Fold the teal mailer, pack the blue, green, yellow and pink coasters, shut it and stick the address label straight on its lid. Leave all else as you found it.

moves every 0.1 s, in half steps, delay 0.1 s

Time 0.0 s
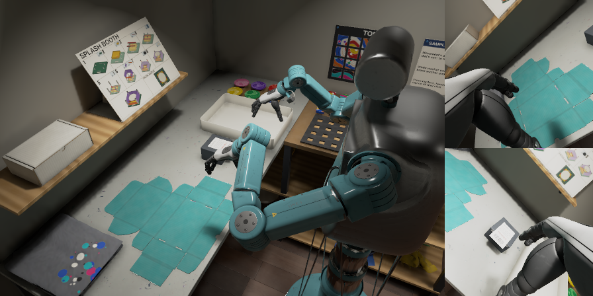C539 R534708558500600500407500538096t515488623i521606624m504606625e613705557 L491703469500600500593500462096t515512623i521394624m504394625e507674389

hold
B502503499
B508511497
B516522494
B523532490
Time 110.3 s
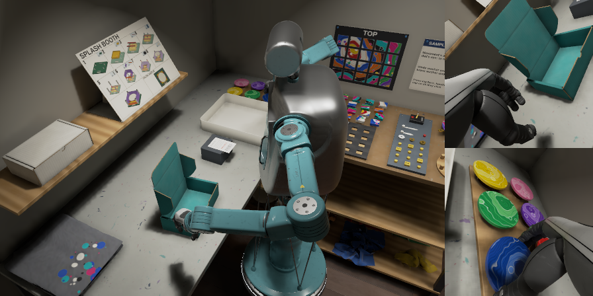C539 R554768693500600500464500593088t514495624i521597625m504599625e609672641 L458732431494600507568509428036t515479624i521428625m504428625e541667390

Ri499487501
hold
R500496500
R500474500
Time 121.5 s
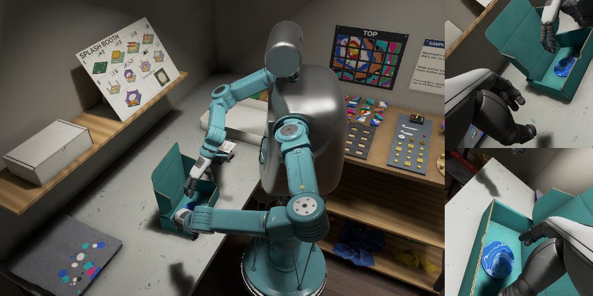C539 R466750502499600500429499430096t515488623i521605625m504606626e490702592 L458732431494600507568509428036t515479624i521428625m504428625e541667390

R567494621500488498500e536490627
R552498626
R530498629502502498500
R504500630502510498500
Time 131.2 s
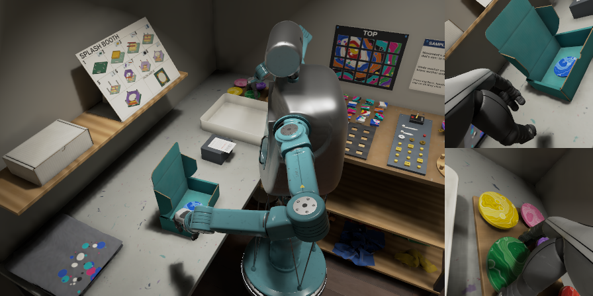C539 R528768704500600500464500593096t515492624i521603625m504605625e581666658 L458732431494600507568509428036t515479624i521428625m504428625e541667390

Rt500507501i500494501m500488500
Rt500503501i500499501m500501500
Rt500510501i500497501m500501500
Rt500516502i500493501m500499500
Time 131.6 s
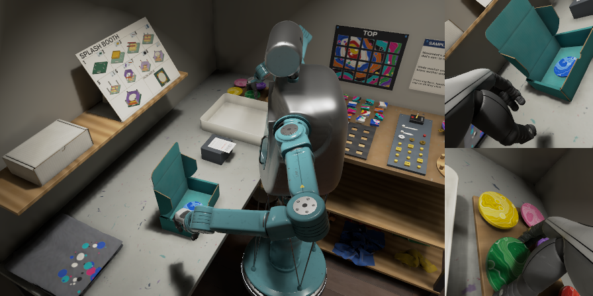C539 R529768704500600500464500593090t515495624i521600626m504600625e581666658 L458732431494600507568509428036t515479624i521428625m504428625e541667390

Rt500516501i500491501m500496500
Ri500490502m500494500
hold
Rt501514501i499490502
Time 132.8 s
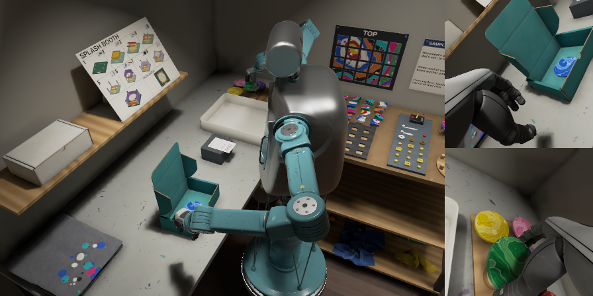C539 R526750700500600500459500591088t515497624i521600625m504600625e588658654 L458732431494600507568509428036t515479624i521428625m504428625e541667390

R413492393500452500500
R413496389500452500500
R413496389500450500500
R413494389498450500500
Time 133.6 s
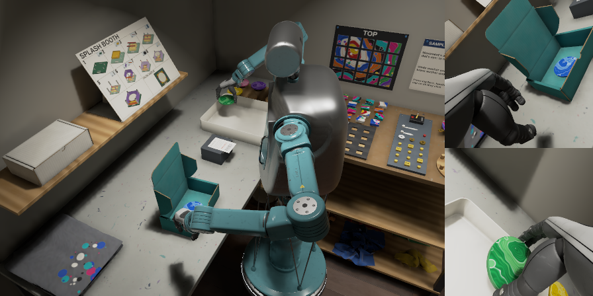C539 R490746655500600501409500542088t515497624i521600625m504600625e576662659 L458732431494600507568509428036t515479624i521428625m504428625e541667390

R440496375498452500500
R456498370500450500500
R465500366500450500500
R469500364498450500500t499515502m501495501
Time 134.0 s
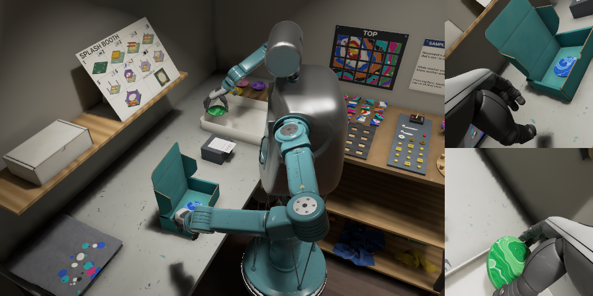C539 R478746628500600501400500508088t515497624i521600625m504600625e563670661 L458732431494600507568509428036t515479624i521428625m504428625e541667390

R471500363498450500500e417538492
R473498363500450500500e407540484
R470498361500450502500e401544475
R474502360498452500500e397542465
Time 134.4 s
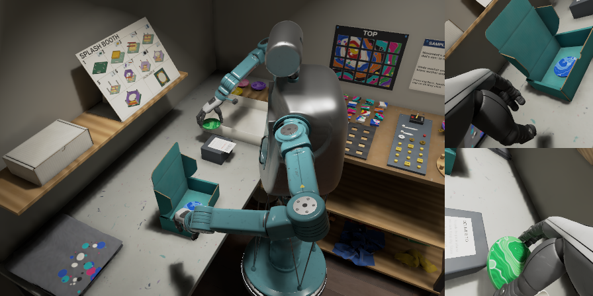C539 R471746600500600501404500471088t514497625i521600625m505600626e545679660 L458732431494600507568509428036t515479624i521428625m504428625e541667390

R483500365498454500500
R498498368500458500500t501514501
R525500369500466500500
R545502371500474500500
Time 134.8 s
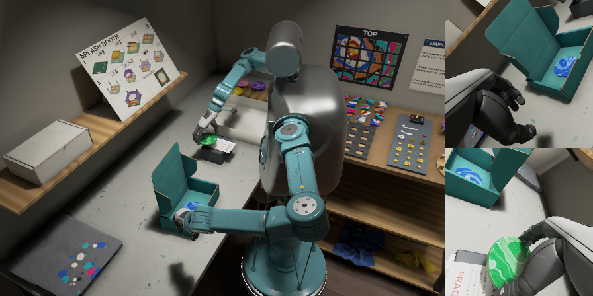C539 R469746571500600501418501443088t514497625i521600625m505600626e524687651 L458732431494600507568509428036t515479624i521428625m504428625e541667390

R558504372498478500500e432542434
R558502372498478500500e429540420
R548502372498480500500e428540404
R531502371500484500500e431538391
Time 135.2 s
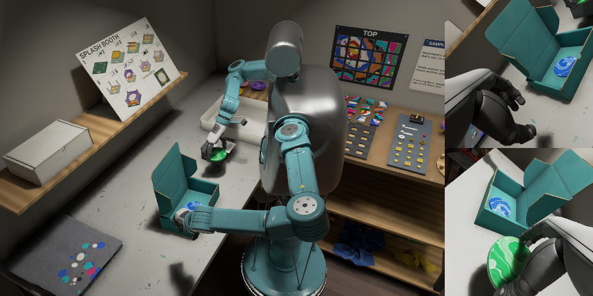C539 R480747544500600500429500430088t515497625i521600625m505600626e509696637 L458732431494600507568509428036t515479624i521428625m504428625e541667390

R499502374500492500500e437528380
R469502374e445518376
R445504376498506500500e454510374
R431506379498510500500e467504376
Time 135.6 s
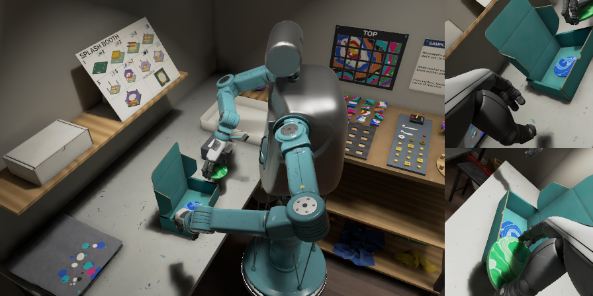C539 R478748517500600501432501426088t515497625i521600625m505600626e495702612 L458732431494600507568509428036t515479624i521428625m504428625e541667390

R416512388498518500500e480502380
R409522402498524500500t502514501m500495500e491502385
R418548427498524502500
R435574450498522502500
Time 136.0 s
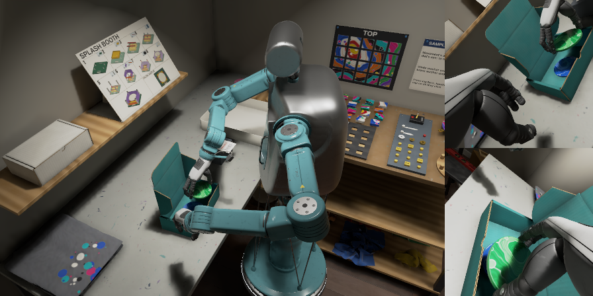C539 R461752495501600500423501436088t515497625i521600625m504600626e490703586 L458732431494600507568509428036t515479624i521428625m504428625e541667390

R458588476498516502500
R476584493498510502500
R488564502
R495540505
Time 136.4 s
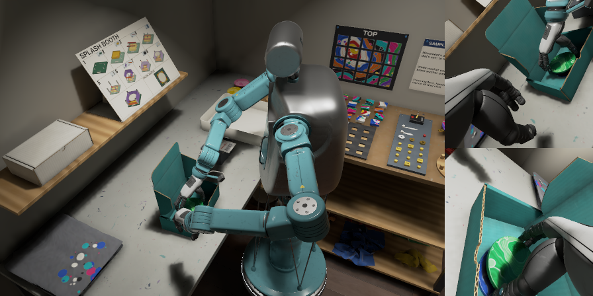C539 R454768490500600500417501444088t516497624i521600625m504600625e494709574 L458732431494600507568509428036t515479624i521428625m504428625e541667390

R498518502
hold
hold
Rt499514501
hold
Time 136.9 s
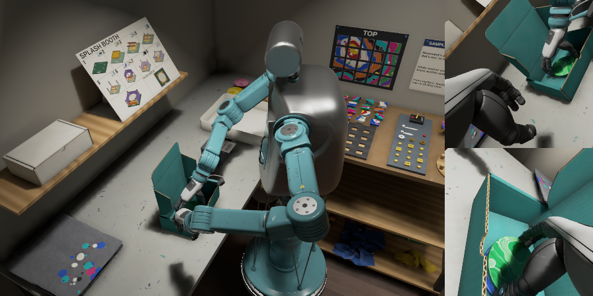C539 R453772490500600500417500444088t516497624i521600625m504600625e496711573 L458732431494600507568509428036t515479624i521428625m504428625e541667390

hold
hold
Rt500511501i499492501m500496500
Rt500504500i500497500m500499500
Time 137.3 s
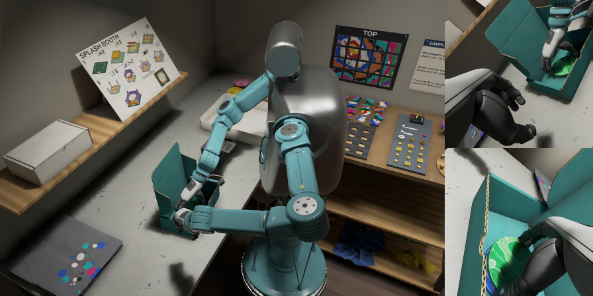C539 R453772490500600500417500444088t515497624i521600625m504600625e496711573 L458732431494600507568509428036t515479624i521428625m504428625e541667390

Rt500499500i500501500m500501500
Rt500499500i500502500m500502500
Rt500499500i500502500m500502500
Rt500498500i500502500m500503500
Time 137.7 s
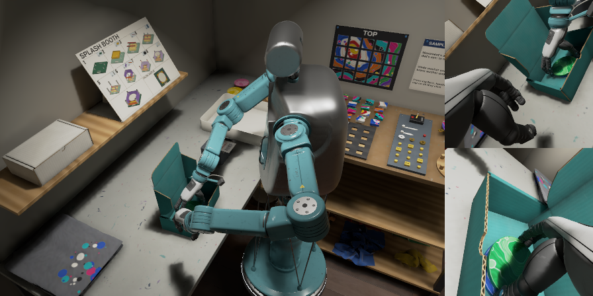C539 R453772490500600500417500444092t515495624i521601625m504601625e496711573 L458732431494600507568509428036t515479624i521428625m504428625e541667390

Rt500494499i500504499m500504500
Rt500493499
Rm500502500
Rm500501500
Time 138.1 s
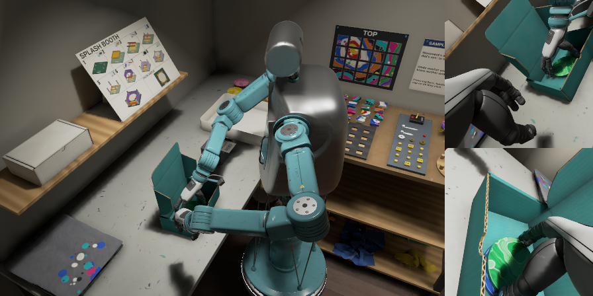C539 R453772490500600500417500444096t515490623i521605625m504605625e496711573 L458732431494600507568509428036t515479624i521428625m504428625e541667390

hold
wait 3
R500496500
R500470500e487482507
R504436501
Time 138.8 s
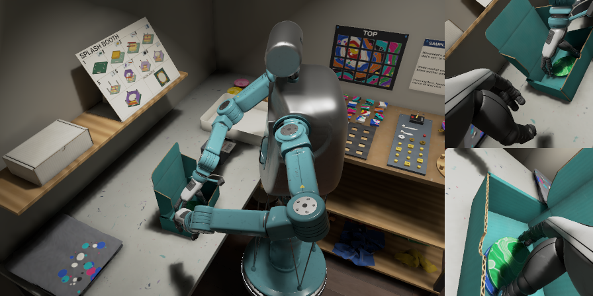C539 R453772490500600500417500444096t515487623i521604625m504606625e496711573 L458732431494600507568509428036t515479624i521428625m504428625e541667390

R516410509500492500500
R535400522500484500500
R561422549502478500500
R582452575502474498500e493486597
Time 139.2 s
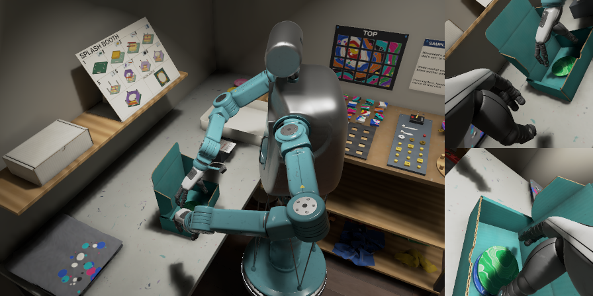C539 R457755492499600500420499440096t515488623i521604625m504606625e491705580 L458732431494600507568509428036t515479624i521428625m504428625e541667390

R587476597502476498500e505492615
R583486610500482498500e518496621
R575494618500488498500e531496624
R561498622502492498500
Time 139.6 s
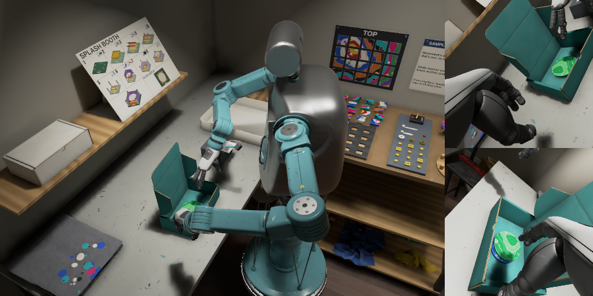C539 R474747511499600499431499428096t515488623i521604625m504606625e492703602 L458732431494600507568509428036t515479624i521428625m504428625e541667390

R537500625502500498500
R511500628502506498500
R479500629502514500500
R454498627502518500500e566454597
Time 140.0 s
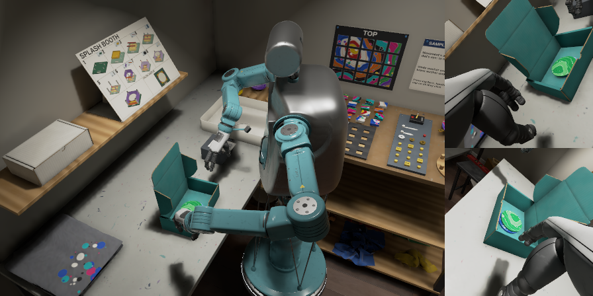C539 R482747536500600499431499427096t515488623i521604625m504606625e503700628 L458732431494600507568509428036t515479624i521428625m504428625e541667390

R442498626502522498500e563448581
R442498626500522498500e567452570
R452498628500526500500e573460561
R467498631500532500500e578464554
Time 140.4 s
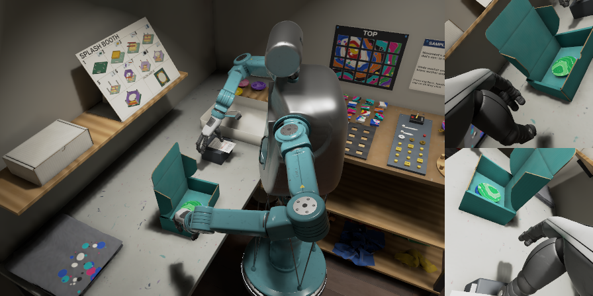C539 R472746563500600500421500438096t515488623i521604625m504606625e518691646 L458732431494600507568509428036t515479624i521428625m504428625e541667390

R488500633500538500500e585466548
R507502635502544500500e595466544
R517500635502548500500e595462536
R521498636502550500500
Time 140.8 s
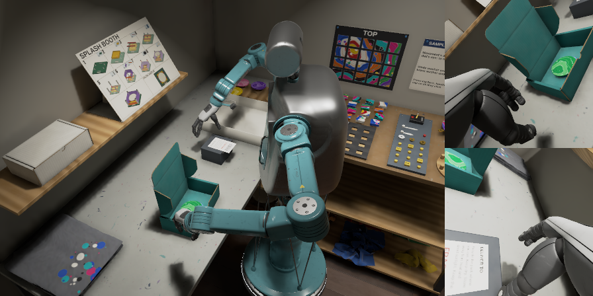C539 R469746595500600500406500465096t515488623i521604625m504606625e541681658 L458732431494600507568509428036t515479624i521428625m504428625e541667390

R521500636500550500500
R521500636500550500500
R521502636502550500500
R521500636502550500500
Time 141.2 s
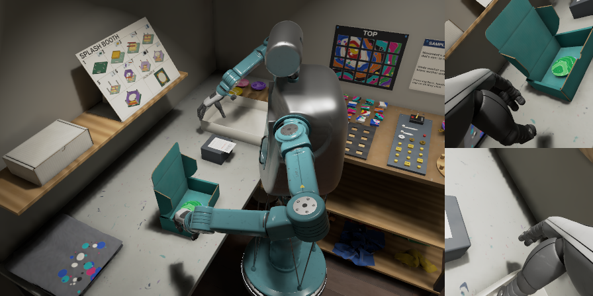C539 R473746620500600499400500497096t515488623i521604625m504606625e554675661 L458732431494600507568509428036t515479624i521428625m504428625e541667390

R523500636500550500500
R527502635500550500500
R535504634502548500500
R541504633502548500500
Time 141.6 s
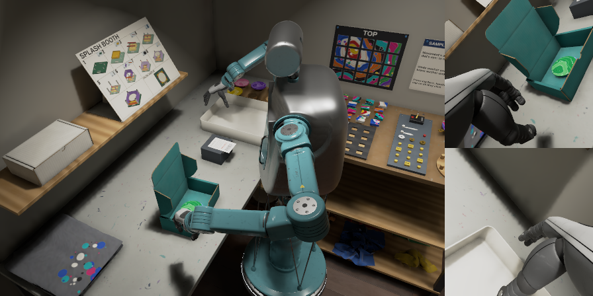C539 R478746648500600499405500533096t515488623i521604625m504606625e565668661 L458732431494600507568509428036t515479624i521428625m504428625e541667390

R544504630502548500500
R548506629502550500500e526494497
R548506629500550500500
R549506631500548500500
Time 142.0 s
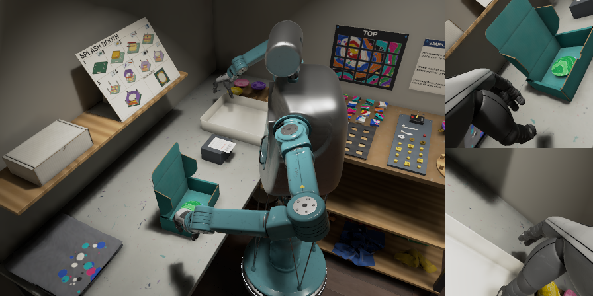C539 R488747676500600500423500563096t515488623i521604625m504606625e572665660 L458732431494600507568509428036t515479624i521428625m504428625e541667390

R548508629502548500500
R546508626502546500500
R540520610502542500500
R535534591502534500500
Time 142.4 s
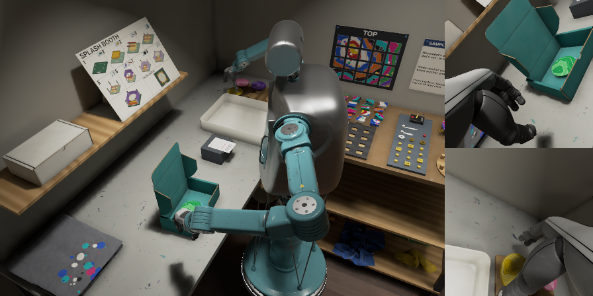C539 R498749703500600499449500586096t515488623i521604625m504606625e571665660 L458732431494600507568509428036t515479624i521428625m504428625e541666390

R518550551502520500500
R506554519
R500538500
R500514498
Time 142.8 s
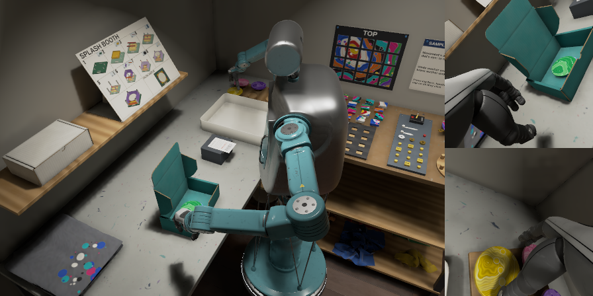C539 R503758716500600500464500593096t515488623i521604625m504606625e564670661 L458732431494600507568509428036t515479624i521428625m504428625e541666390

hold
hold
hold
R498518500
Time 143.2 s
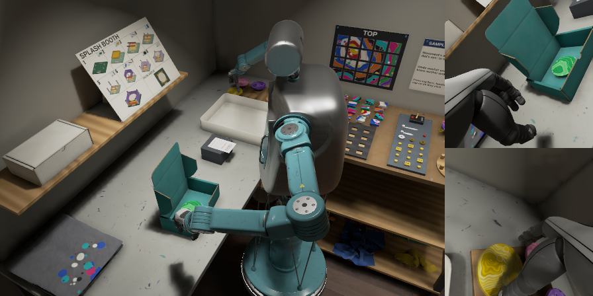C539 R503760716500600500464500593096t515488623i521604625m504606625e564671661 L458732431494600507568509428036t515479624i521428625m504428625e541666390

R498536500
R498540498
R498532498
R500520500
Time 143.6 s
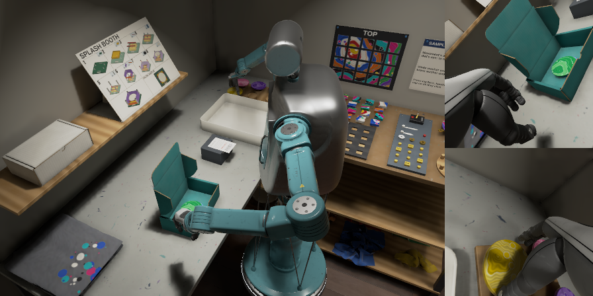C539 R503766716500600500464500593096t515488623i521604625m504606625e561673661 L458732431494600507568509428036t515479624i521428625m504428625e541666390

hold
R500500500
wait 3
Rt500503501i500497501m500498500
Rt500508502i500492501m500492500
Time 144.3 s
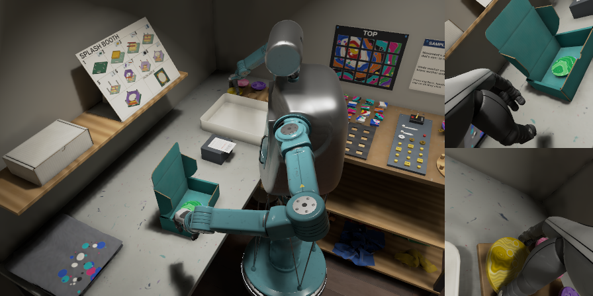C539 R503768716500600500464500593096t515488623i521604625m504606625e559674661 L458732431494600507568509428036t515479624i521428625m504428625e541666390

Rt500511501i500489500m500488500
Rt500512501i500495500m500488500
Rt500499500i500506498m500488500
Rt500505501i500502500m500501500
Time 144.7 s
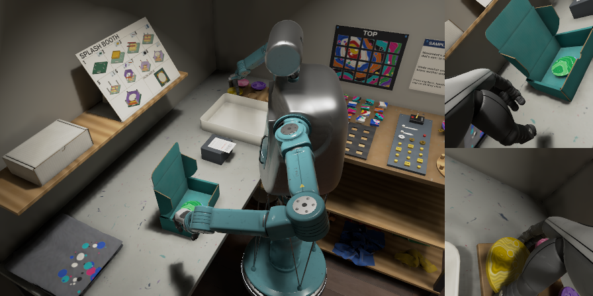C539 R503768716500600500464500593089t515493624i521598626m504597625e559674661 L458732431494600507568509428036t515479624i521428625m504428625e541666390

Rt500512502i500497501m500499500
Rt500520503i500491502
Rt500515502m500494500
Ri500492502m500492500
Rt500512501
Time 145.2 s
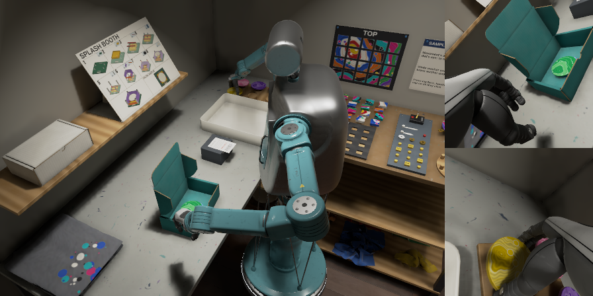C539 R503768716500600500464500593088t515496625i521600626m504599625e559674661 L458732431494600507568509428036t515479624i521428625m504428625e541666390

hold
R500496500
R500472500
R500444498
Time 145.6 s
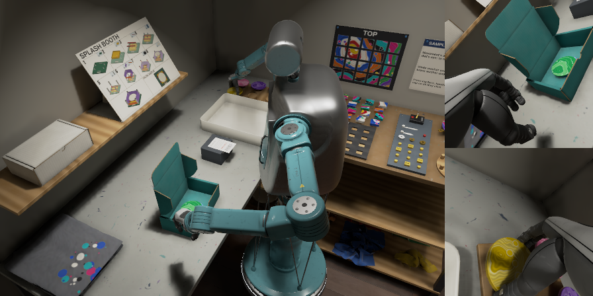C539 R503767715500600500464500593088t515495624i521599626m504598625e560674661 L458732431494600507568509428036t515479624i521428625m504428625e541666390

R498416490500496500500
R491406473500490500500
R474432432498476500500
R460468394498460500500e534486495
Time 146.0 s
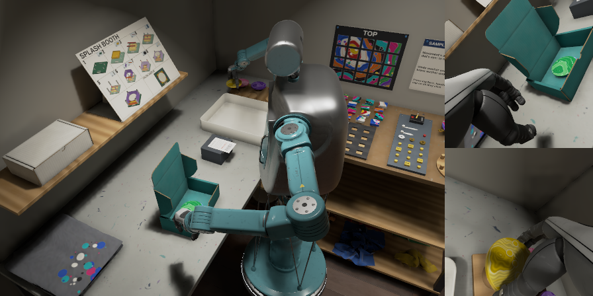C539 R501750711500600501459499591088t515495624i521599626m504598625e567667661 L458732431494600507568509428036t515479624i521428625m504428625e541666390

R452490373500452500500
R451494369500450500500
R453496367500450498500
R453496369498450498500
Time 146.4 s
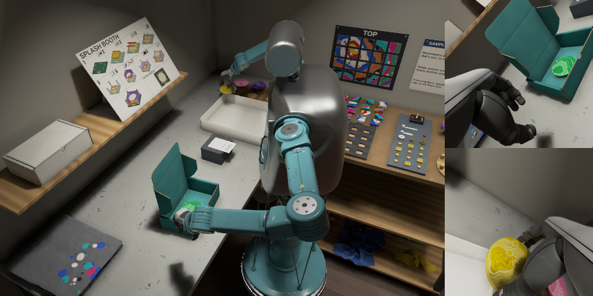C539 R491747685500600501431499572088t515495624i521598626m504598625e573665660 L458732431494600507568509428036t515479624i521428625m504428625e541667390

R451496367498452500500
R451496367498452500500
R455496368498450500500t499514502i499493501m501493500
R461496367498450500500
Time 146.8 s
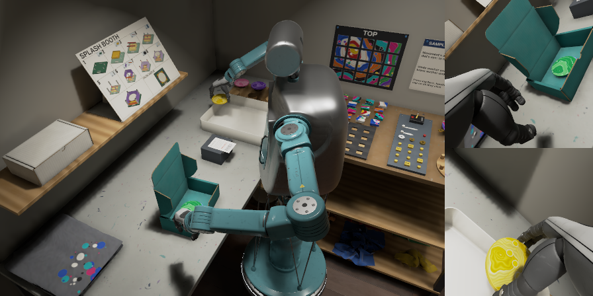C539 R481746658500600501410500543088t515495624i521598626m504598625e569666660 L458732431494600507568509428036t515479624i521428625m504428625e541667390

R469498365500450500500
R476500362500450500500
R478500362498450500500
R479500364498450500500
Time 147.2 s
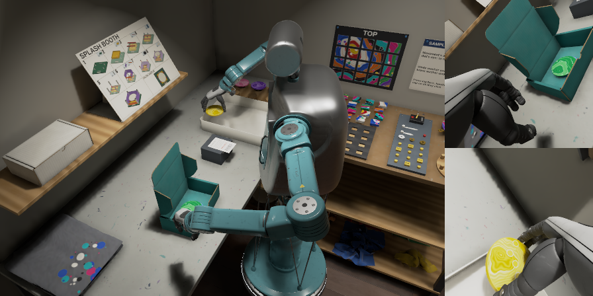C539 R475746629500600501400500508088t514495624i521598626m504598625e560671661 L458732431494600507568509428036t515479624i521428625m504428625e541667390

R479500364498450500500
R480500361500452500500e415540484
R480498361500450500500e405538476
R479498364500450500500e402536467
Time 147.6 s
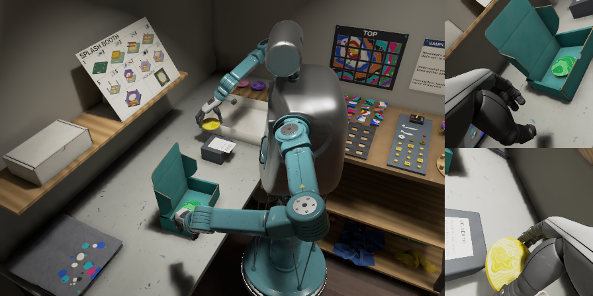C539 R470746600500600501404500472088t514495624i521598626m504598625e545680659 L458732431494600507568509428036t515479624i521428625m504428625e541667390

R489500365498454498500e404536458
R502500365498460500500e409534451
R525502369500466500500
R544502373500472500500
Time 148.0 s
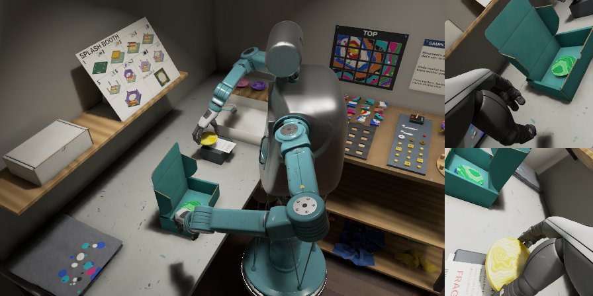C539 R469746572500600500418500443088t514495624i521598626m504598625e524687651 L458732431494600507568509428036t515479624i521428625m504428625e541667390

R556502374498476500500
R556502374498478500500
R550502374498482500500e428540406
R536502373500484500500
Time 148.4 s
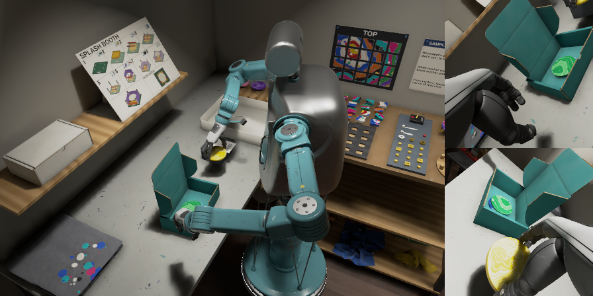C539 R480747545500600500429500430088t514495624i521598626m504598625e510697637 L458732431494600507568509428036t515479624i521428625m504428625e541667390

R504502375500490500500t501514502i499494501
R471502375
R449502376498504500500
R435504378498510500500e463500375
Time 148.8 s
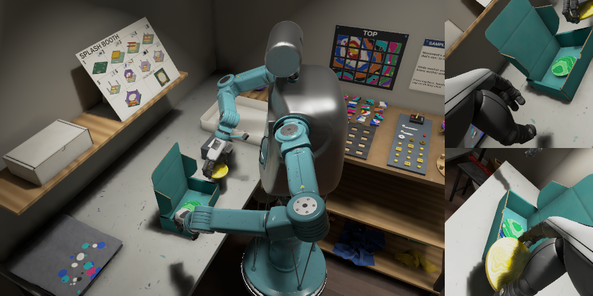C539 R478748519500600500433500426088t515495625i521598626m504598625e496703613 L458732431494600507568509428036t515479624i521428625m504428625e541667390

R421512389498516500500
R411520402498522500500
R417542421498526502500
R429564443498524502500
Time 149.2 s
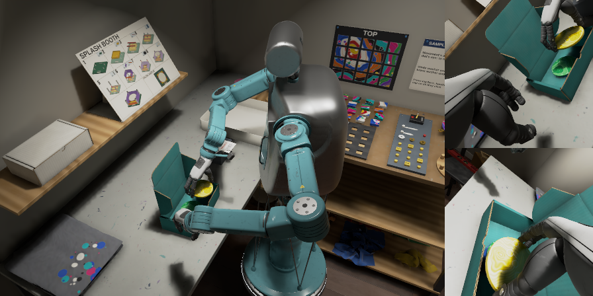C539 R462751496501600500424501435088t515495625i521598626m504598625e490703588 L458732431494600507568509428036t515479624i521428625m504428625e541667390

R453578471498518502500
R474580491498510502500
R488562502498506502500e514518487
R493540504e507508495
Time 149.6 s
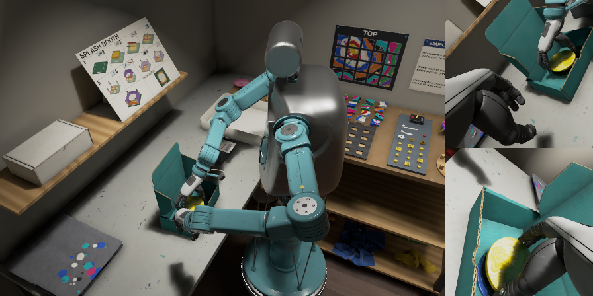C539 R454766490500600500417500444088t515495625i521598626m504598625e494708574 L458732431494600507568509428036t515479624i521428625m504428625e541667390

R498518502e502504498
R500506502500500500500e502504500
hold
hold
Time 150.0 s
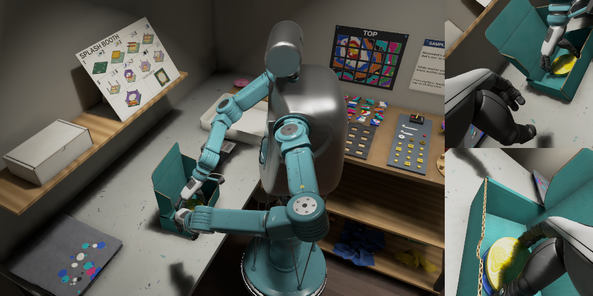C539 R453770490500600500417500445088t515495625i521598626m504598625e495710574 L458732431494600507568509428036t515479624i521428625m504428625e541667390

R500500500
Rt500507501i500497501m500496500
Rt499500500i500499500m500499500
Rt500499500i500501500m500501500
Rt500499500i500502500m500502500
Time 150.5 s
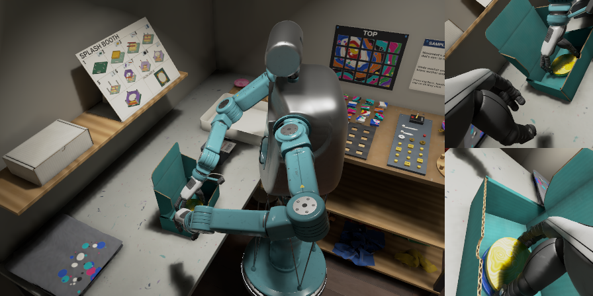C539 R453770490500600500417500445090t515494624i521599626m504598625e495710574 L458732431494600507568509428036t515479624i521428625m504428625e541667390

Rt500499500i500503500m500503500
Rt500498500m500503500
Rt500495499i500503499m500506500
Ri500504499
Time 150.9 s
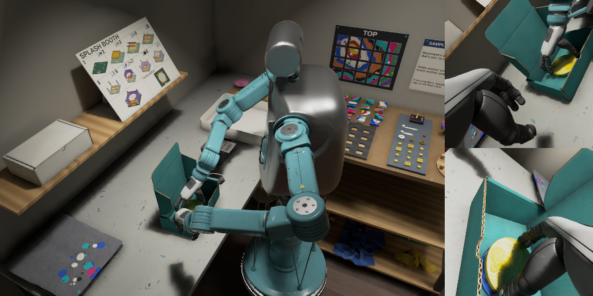C539 R453770490500600500417500445095t515491624i521601626m504602625e495710574 L458732431494600507568509428036t515479624i521428625m504428625e541667390

hold
Ri500503499
hold
hold
R500484500
